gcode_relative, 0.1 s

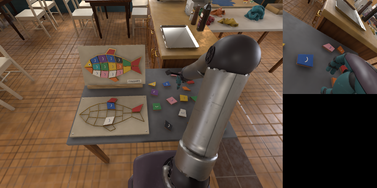R 590 -131 63, -1 -1 -100, 96 -28 -1, 39, tips 15 19 124, 24 74 125, 7 74 126, -10 40 66, -22 39 60. Base. Head -3 52. Camera 18 149 705, 62 -3 -79, -5 -100 0

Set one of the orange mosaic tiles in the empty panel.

G91 G1 X2.3 Y-11.6 Z-3.3 A-0.1 B-0.5 C2.4 S39.0
